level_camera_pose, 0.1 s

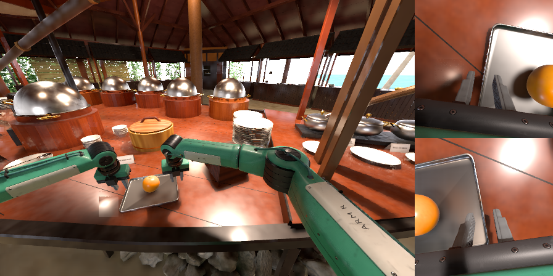R -143 455 510, -7 97 25, 97 0 25, 31. L -381 460 463, -7 96 25, 97 1 25, 30. Camera 520, 0 43 90, 100 0 0
R464614377493597525597500525031 L405615366493596525597501525030

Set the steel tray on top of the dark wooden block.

L405616366
